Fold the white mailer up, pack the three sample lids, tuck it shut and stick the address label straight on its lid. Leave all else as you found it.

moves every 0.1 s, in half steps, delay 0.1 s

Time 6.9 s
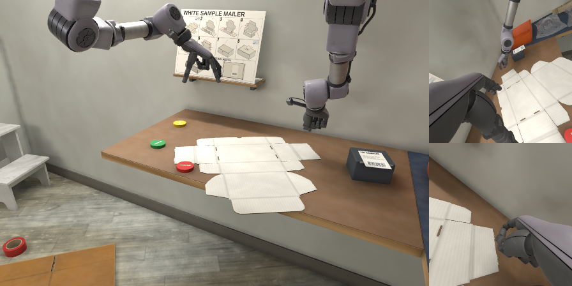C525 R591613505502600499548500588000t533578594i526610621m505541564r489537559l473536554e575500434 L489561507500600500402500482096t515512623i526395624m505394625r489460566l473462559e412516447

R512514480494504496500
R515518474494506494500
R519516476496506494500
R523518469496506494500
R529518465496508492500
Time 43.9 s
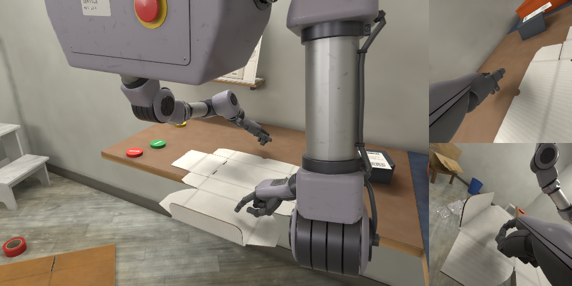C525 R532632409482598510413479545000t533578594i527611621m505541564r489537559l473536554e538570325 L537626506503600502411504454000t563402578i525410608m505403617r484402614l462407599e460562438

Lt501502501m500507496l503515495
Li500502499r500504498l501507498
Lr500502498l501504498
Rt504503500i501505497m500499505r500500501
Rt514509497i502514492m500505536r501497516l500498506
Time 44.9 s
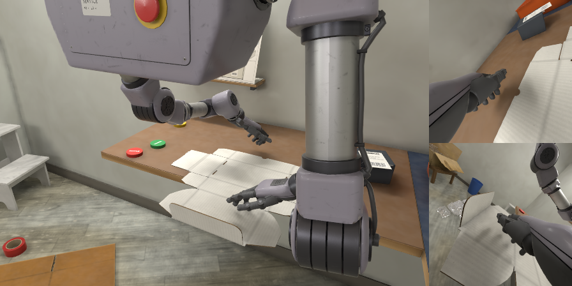C525 R532632409482598510413479545022t558601578i530640600m505636617r482620617l463589605e538570325 L537626506503600502411504454000t564404580i524419605m505416611r486422606l467432591e460562438

Rt498502498m500511490r499511489l497514490
R500504500m500504496r500504495l498508493 L500502500
R498526500498502500500l499506494 L502512500
R498548500 L502522498500502500500
R498552500500502500500l500502497 L502528498
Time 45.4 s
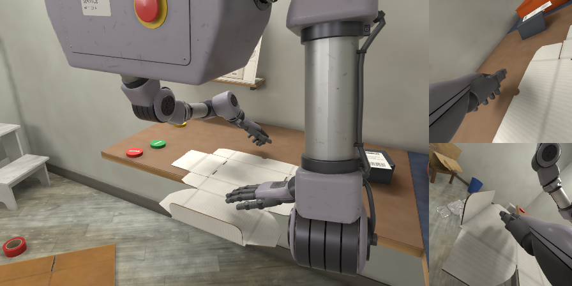C525 R532635409482598509414479546029t556604575i530643597m505653602r480644598l456621587e538570326 L537628506503600502411504454000t564404580i524419605m505416611r486422606l467432591e460562438

R500544500l500502497 L502532498500502500500
R500536500l500502497 L504532498
R498530500 L504528498
R498518500 L502516500
Rr500500501 L498506498
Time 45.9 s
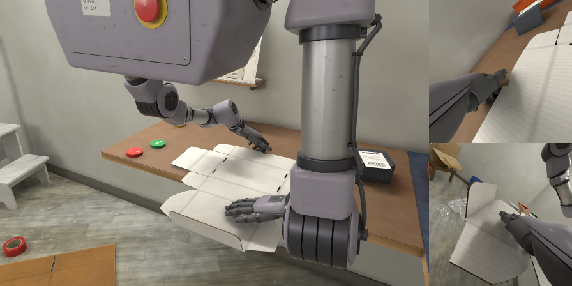C525 R531645409482598510414479546029t556604575i530643597m505654602r480644597l456620588e537571330 L538635505503600501411504455000t564404580i524419605m505416611r486422606l467432591e462560441

Rl500502498 L494500490
Rl500502497 L490500480
Rl499502497 L487502474
R500498500r500498502l499502497 L487500476
R500480500l500502497
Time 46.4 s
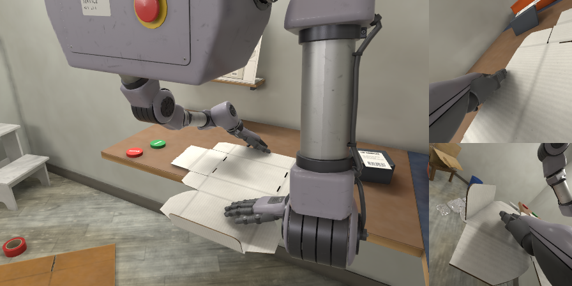C525 R531646409482598510414479546029t556604575i530643597m505653602r480645597l456620588e537571330 L535635502503600502411504455000t564404579i524419605m505416611r486422606l467432591e460563437

R502462502 L496500494
R510454518r500501499
R521460539r500501498
R536470567
R546484587
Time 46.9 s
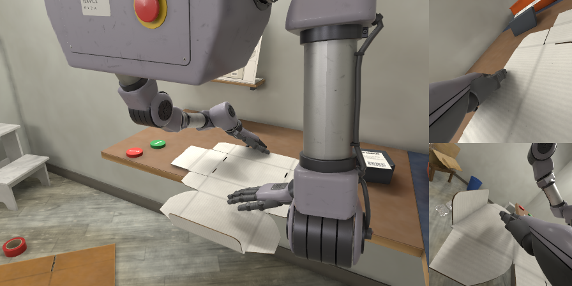C525 R534637414482598510414479546029t556604575i530643597m505653602r480644598l456620588e539571330 L535635500503600502411504455000t564404579i524419605m505416611r486422606l467432591e459564435

R550490597
R550494595
R540510577
R529530555
R513542526
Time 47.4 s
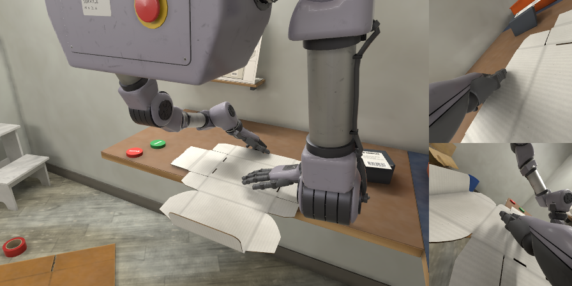C525 R546637436481598510414479546029t556604575i530643597m505653602r480644597l456620588e548573352 L535635501503600502411504455000t564404579i524419605m505416611r486422606l467432591e459564435

R504542508
R500536500
R500530498 L500496498500502500500
Rr500499502l500501498 L494478490500506500500
R498516498m500496505r500497504l500501498 L485456478500510500500
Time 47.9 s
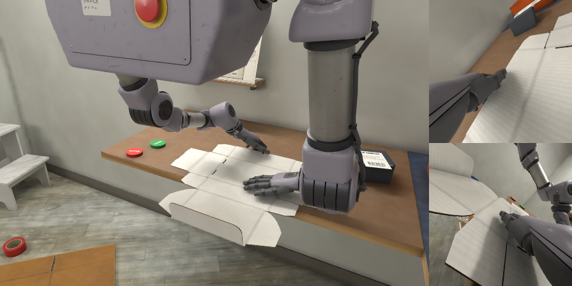C525 R547644438480597512414477546032t556604575i530645595m505657598r480647594l456621587e550572360 L535635500503600502410503456000t564404579i524419605m505416611r486422606l467432591e459564435

Ri500498502l500501498 L479446467500512500500
Ri500498503m500495506l500501498 L475450459498514500500i500503499
Rm500494507r500496505l500501498 L469464449498516500500
R498510496i500497504m500493508l500501497 L465476443500516500500i500505499
Rr501495506l500501497 L460492439500518500500
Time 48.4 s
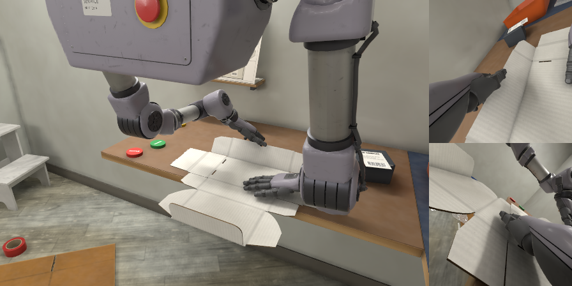C525 R547645439479597513414475545032t556604575i531645595m505657598r480647594l456621586e551572360 L530624494503600502407504464000t564404579i524417605m505416611r486422606l467432591e453569426

Rm500493508r501495507l500501496 L459506441498516500500i500505499
Rm500492509l500500499 L459522445498518500500i500505499
Rl500501498 L463530451498516500500
Ri500496504m500491510l500501500 L475526469i499506499
Rm500491510
